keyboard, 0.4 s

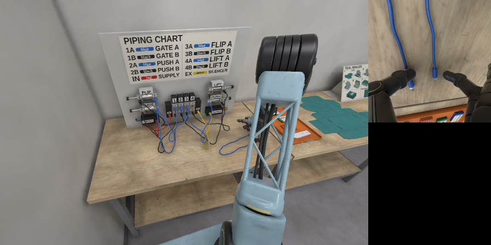R 445 724 739, 7 97 25, -29 -22 93, 59, tips 0 -42 167, 30 124 157, 0 40 169, -30 125 157. Base. Head -16 40. Camera 750, 0 64 77, 100 0 0

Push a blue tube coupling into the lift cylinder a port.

> d26 f2 s23
